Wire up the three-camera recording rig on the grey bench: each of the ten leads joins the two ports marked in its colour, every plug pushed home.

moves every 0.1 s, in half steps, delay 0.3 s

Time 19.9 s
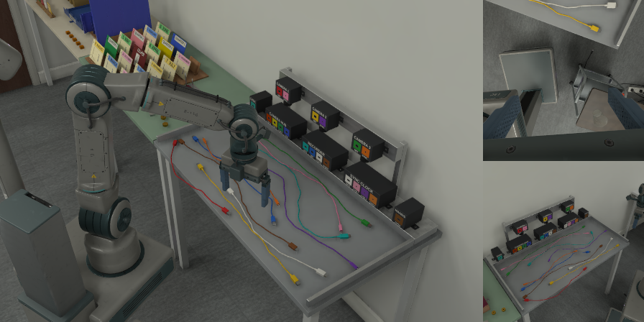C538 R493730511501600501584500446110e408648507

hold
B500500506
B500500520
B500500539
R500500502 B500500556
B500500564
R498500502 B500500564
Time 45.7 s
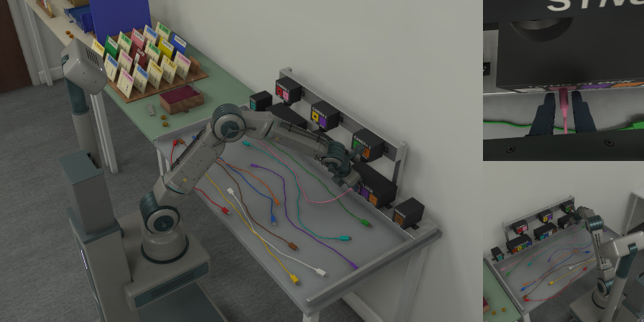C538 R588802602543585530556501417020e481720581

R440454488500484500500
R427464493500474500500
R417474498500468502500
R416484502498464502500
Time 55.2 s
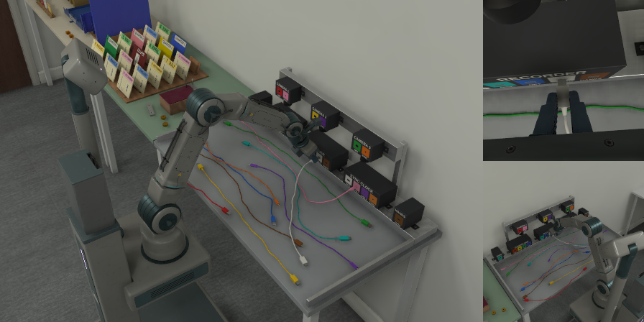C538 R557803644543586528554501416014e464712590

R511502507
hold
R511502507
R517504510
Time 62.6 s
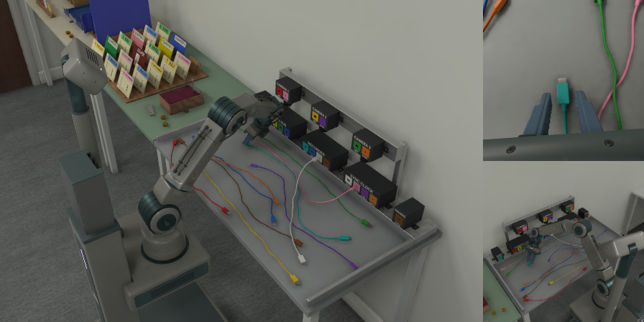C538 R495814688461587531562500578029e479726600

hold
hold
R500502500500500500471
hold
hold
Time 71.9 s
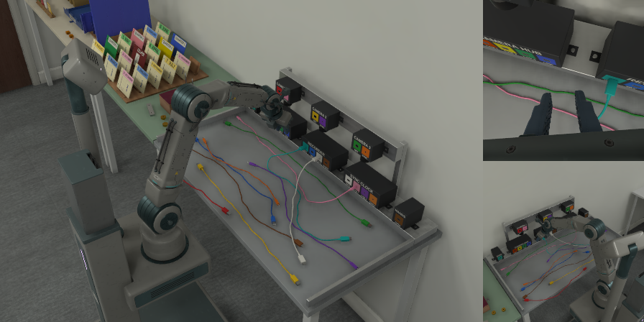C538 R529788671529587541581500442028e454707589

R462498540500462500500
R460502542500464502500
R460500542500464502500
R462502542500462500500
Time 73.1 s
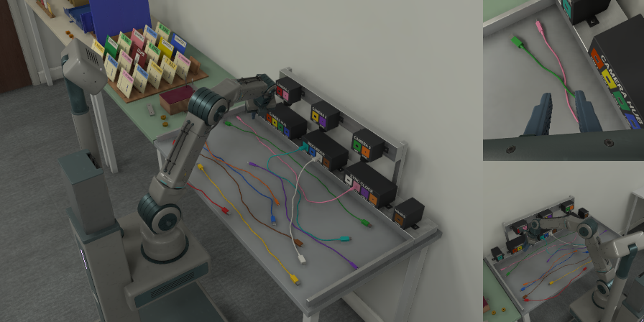C538 R504788697489587549598500521028e466715596

R464514540500464500500
R462516540500464500500
R464518540500464500500
R464520538500464500500
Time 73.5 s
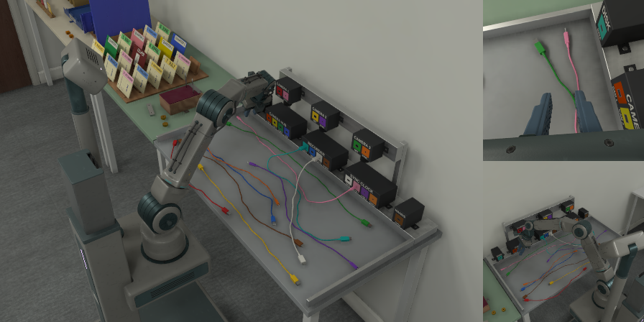C538 R497790704478586545590500544028e471721603

R466524538500464500500
R465528536500466500500
R469536531500474500500
R471542529500482500500
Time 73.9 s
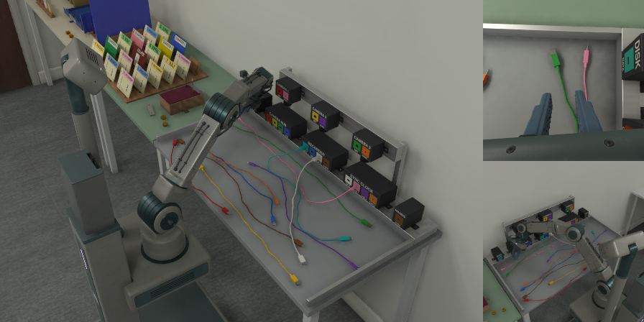C538 R489794713466587536573500568028e474730612

R478538520500490500500
R485528512
R494516505
hold
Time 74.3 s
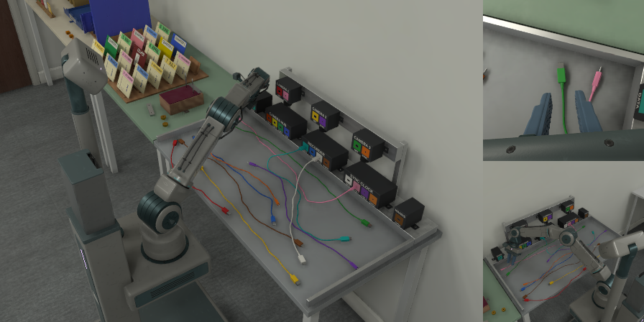C538 R482801720460587529558500581028e476739621

hold
R500498500
hold
R498500500
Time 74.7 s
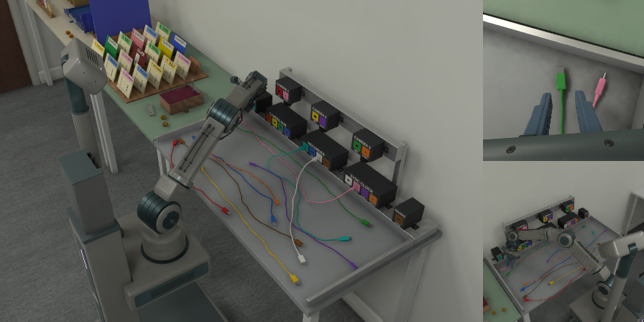C538 R480805722459587528557500582028e476741623

R498502500
R494508503
R486516505500502500500
R479528510
R473536513500504500500
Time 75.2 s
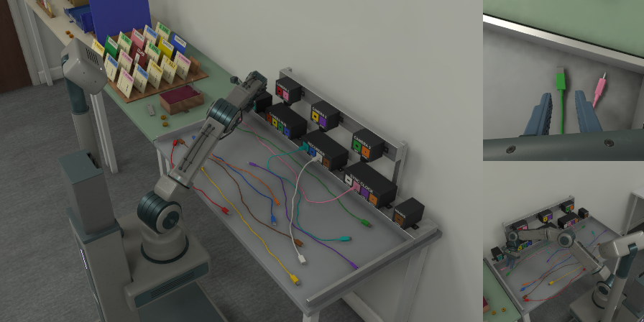C538 R480805722459587528557500582028e476741623

R477540510
R483534508
R492522505
R496514502
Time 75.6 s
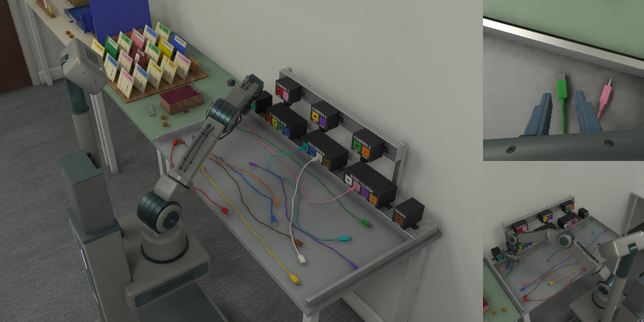C538 R476811724460587529559500581028e475742625

R498506500
hold
hold
R500504500500500500472
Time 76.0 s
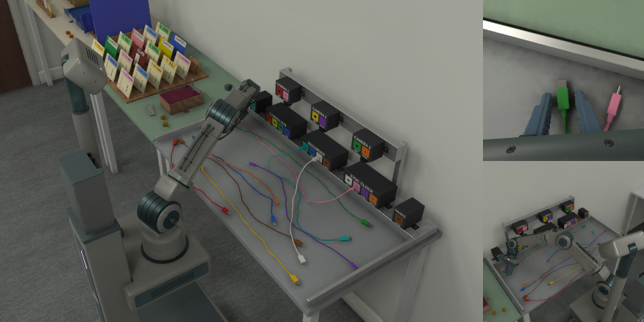C538 R474816725460587529559500581028e475743626

hold
hold
hold
hold
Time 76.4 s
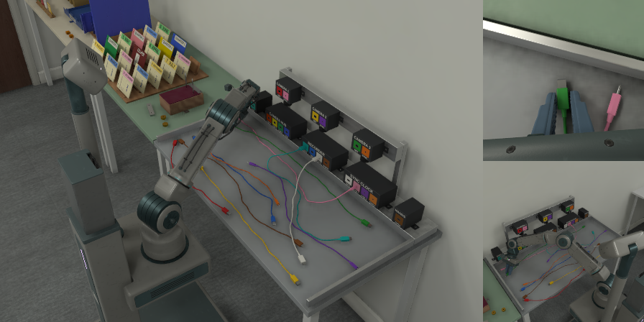C538 R474816725460587530559500581017e475743626

hold
R500498500
R500488498
R504470496500506500500
R507454493500514500500
R513450491500524500500
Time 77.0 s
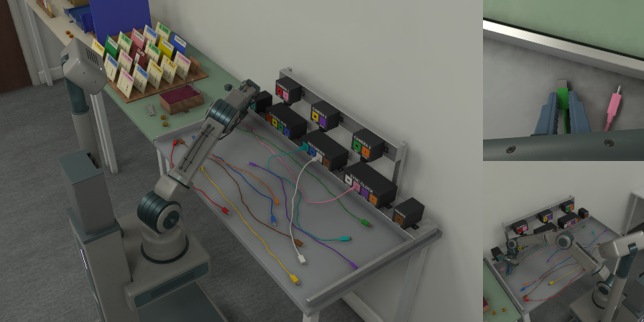C538 R474816725460587530559500581013e475743626

R513450491500532500500
R515454486500536500500
R515456486500536500500
R518460482500536500500
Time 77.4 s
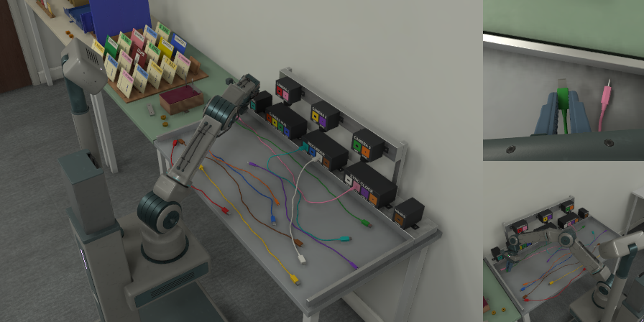C538 R476807724464587534569500573013e473738622

R520462482500536498500
R522464478500536498500
R522468478500536500500
R526472475500538500500
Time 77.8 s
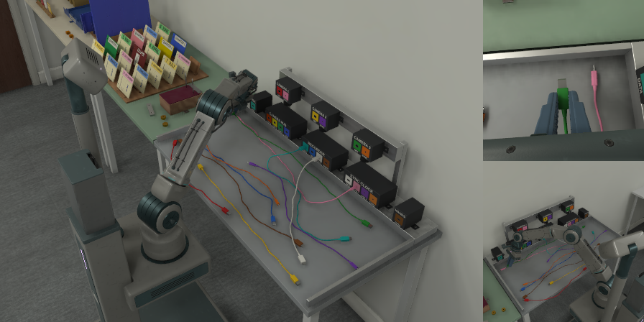C538 R479798721474587543585500552013e468728615

R527474473498538500500
R527476473498536498500
R527478473500536498500
R529482471500536498500
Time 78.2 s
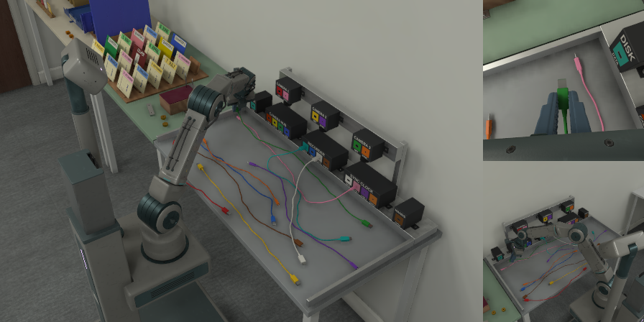C538 R484792716486587548596500528013e462720609

R531486469500536500500
R533490471498536500500
R533492471498538500500
R533496469498538498500
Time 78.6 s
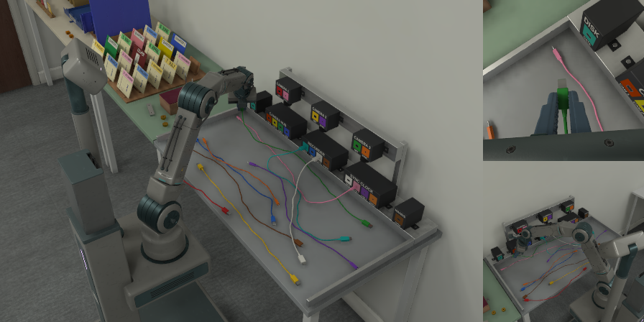C538 R490787710500587550600499502013e456714604

R533498469500536498500
R535502470500536500500
R535504470500536500500
R535508472500536498500
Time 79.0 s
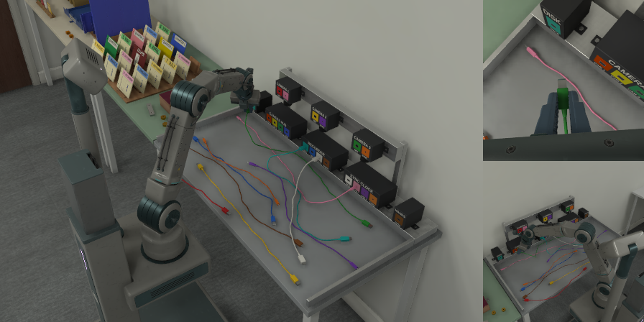C538 R497786704513587547597499475013e451711602

R533510473500538498500
R534514475498538500500
R534518477498536500500
R534522478500536500500
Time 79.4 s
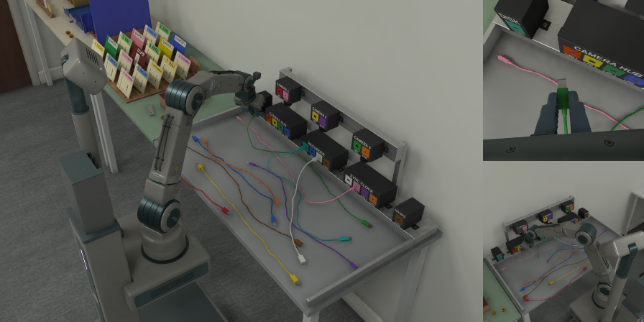C538 R503787699523587543589500454013e447709601

R532524481500536498500
R531530485500534498500
R531536491498532500500
R532540495500524500500
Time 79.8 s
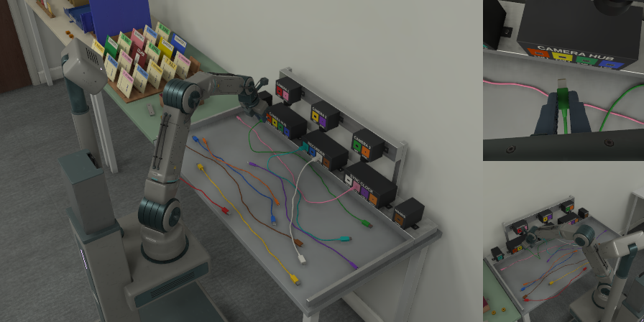C538 R511792693534587535571500430013e445710604

R528542499500514500500
R518532502
R513520505
R506508503
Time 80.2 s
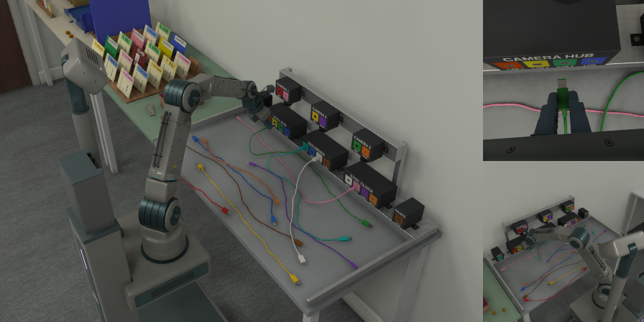C538 R517799692540588527556499417013e445714611

hold
hold
hold
hold
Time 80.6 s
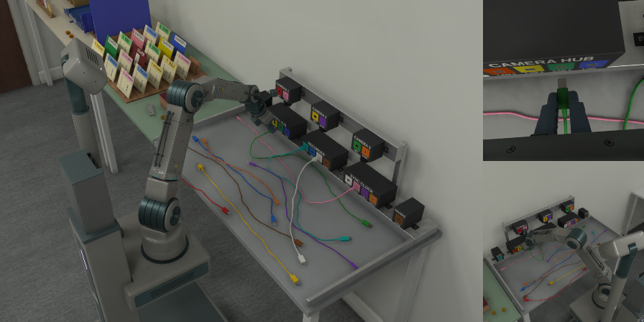C538 R520803693541588526555499416013e447716614

hold
R504500502500502500500
R506500503502502502500
R509502505502502502500
R509500505502502502500
R509500507
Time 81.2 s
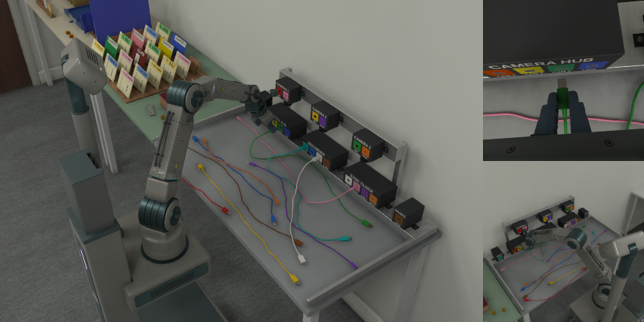C538 R520803693541588526554500416013e447717614

R511500509
R515502509
R515500509
R515500509
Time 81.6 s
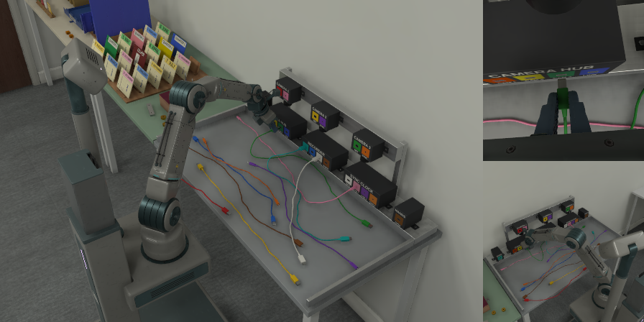C538 R522803694540588527553501415013e448718615

R515502511
R513502507
hold
R511502505
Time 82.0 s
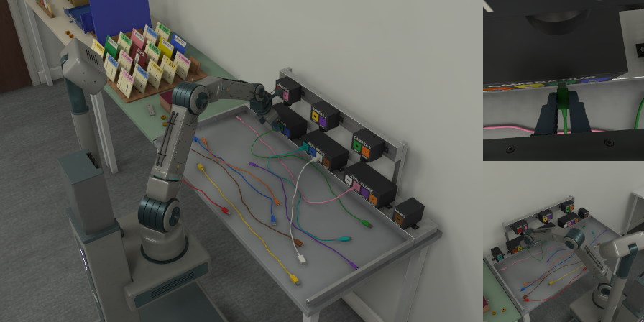C538 R524803696540588526554501416013e450719617

hold
R513502505
R519504510
R523506514
R523506514
R517506508
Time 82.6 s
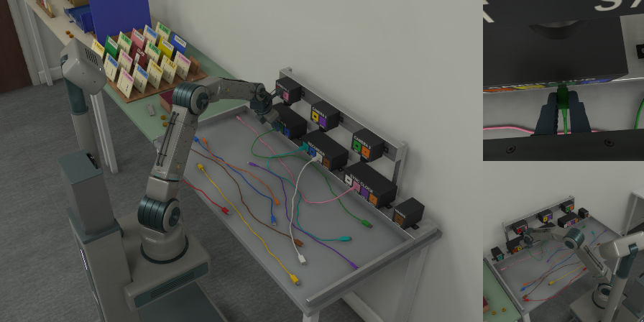C538 R525803696539588526554501416013e451720617

R508504503
R502500498
R500500498
hold
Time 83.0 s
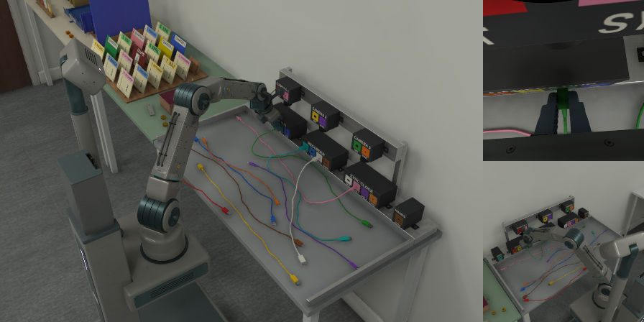C538 R526803696539588526554501416013e452721618

R500500498
hold
R500500498500502500510
hold
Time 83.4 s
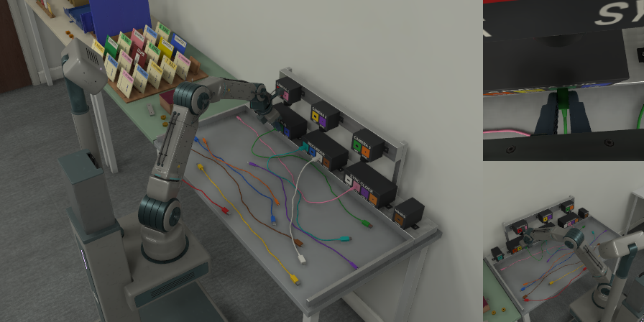C538 R526803696540588527554501416013e451720617

hold
hold
R500498500
R498494498
R494486497
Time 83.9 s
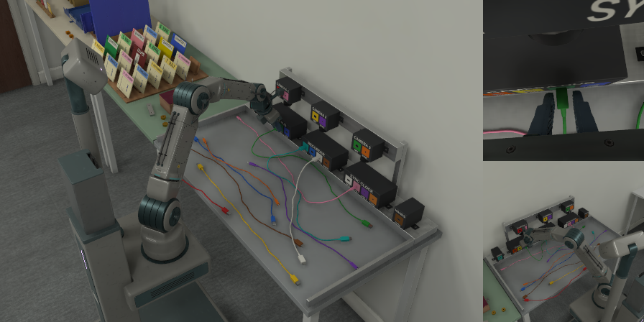C538 R526803696540588526553501415023e451720617

R487470489
R482458482500500500507
R480452462500506500500
R484456443500512500500
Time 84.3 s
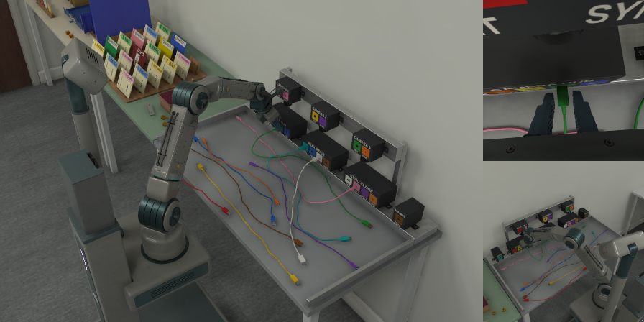C538 R525801696540588527553501415023e450719616

R490464425500522500500
R495476414500530500500
R501484407500536498500
R503488407498538498500
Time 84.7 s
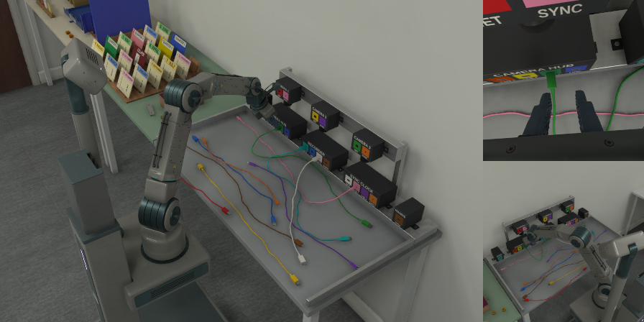C538 R521792687542588524548502412030e445713609

R503492407498538500500
R503494407498538500500
R505494407500538500500
R505494407500538500500
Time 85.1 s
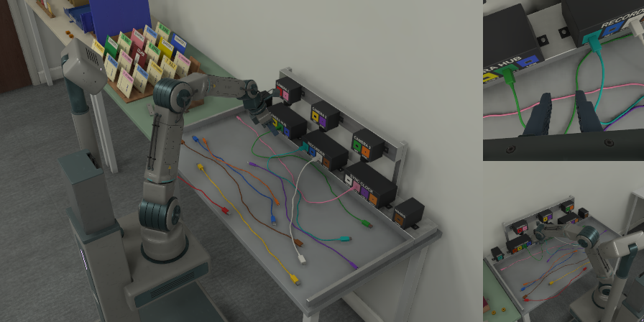C538 R521789668547587513525501403030e439707601

R505496409500538500500
R505496409498538498500
R505496409498538498500
R505498407498538500500
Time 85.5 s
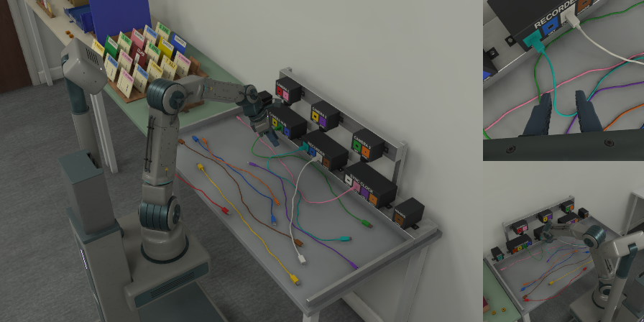C538 R522788648548587500498501400030e435704594

R505498409500538500500
R505500409500538500500
R505500407498536500500
R505500407498536500500
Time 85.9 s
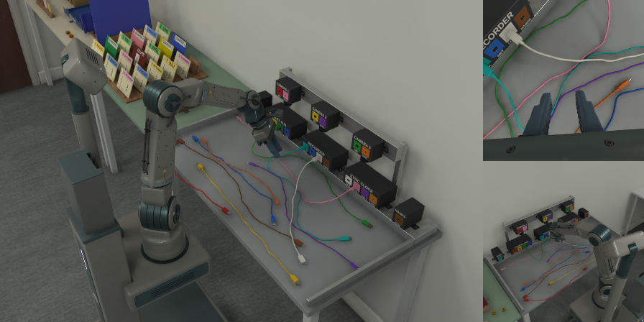C538 R523788629547587486471501404030e434702587

R505500407498538500500
R507502409500538498500
R507504409500538500500
R507502409498538500500
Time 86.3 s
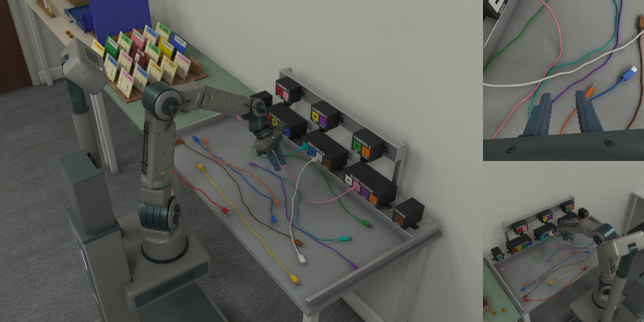C538 R524788613542587476449500414030e434700582

R505502409498538500500
R505504409498538500500
R507506407500538500500e509504509
R507508409500538498500
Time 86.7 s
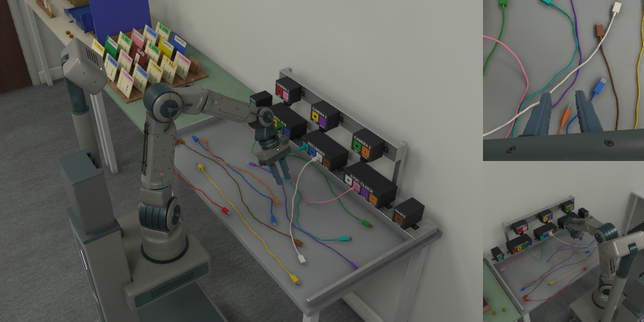C538 R526788591533587463426500433030e435700579

R507508409498536498500
R507510409498536500500
R507512409498534500500
R507516411500530500500
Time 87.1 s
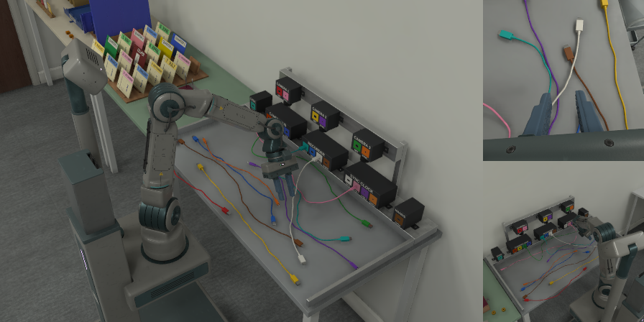C538 R527790574524587457412500453030e437701580

R506520415500520500500
R507524425500510500500
R503524445500504500500
R503520466
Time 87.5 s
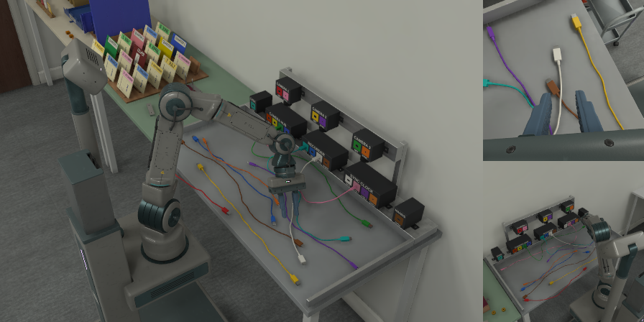C538 R529793553511587452403500478030e443703584

R503514486
hold
R500502500
hold
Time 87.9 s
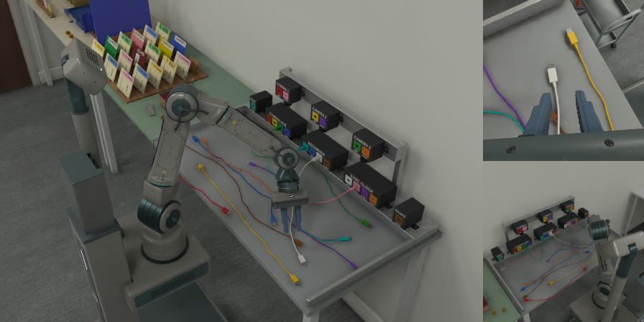C538 R530797543510587451402500481030e449704585

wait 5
R498500502
hold
hold
hold
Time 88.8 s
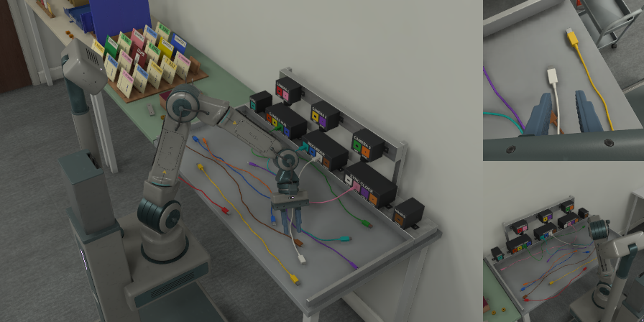C538 R530798543510587451402500480030e449705585

R503508494
R507518489502496500500
R512530483502492502500
R516538478504490502500
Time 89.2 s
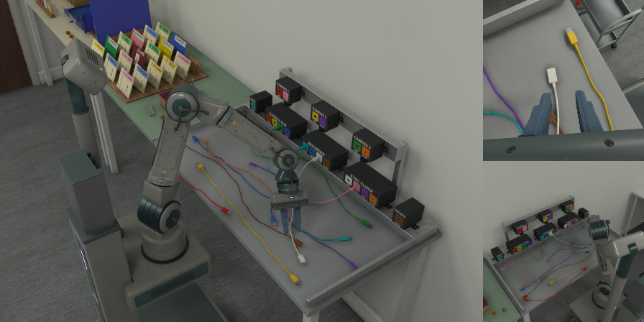C538 R530798543510587451402500480030e449704585

R520544476504490502500
R519544474506488501500
R518542476506490501500
R516538478504492500500
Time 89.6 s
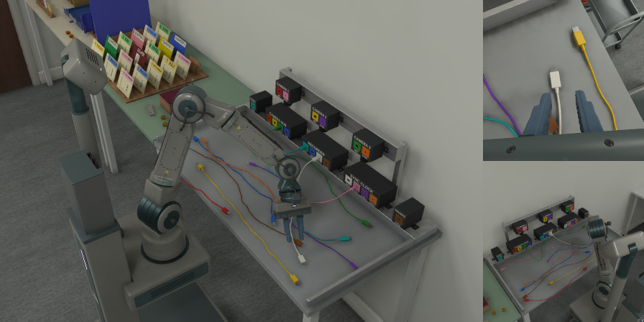C538 R533805539512588454403500475030e454706586

R513532485502494500500
R507526491
R501520494
R500514498
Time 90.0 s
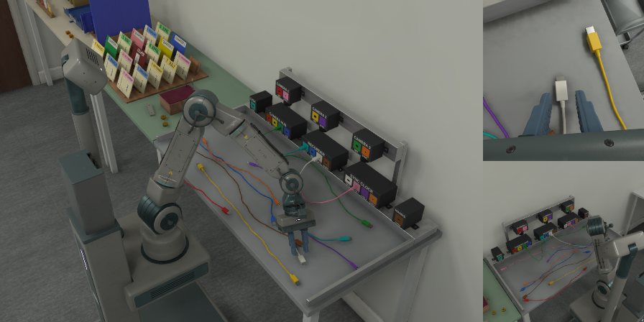C538 R536812535513589457405500469030e461709585

hold
hold
R500500500500500500470
hold
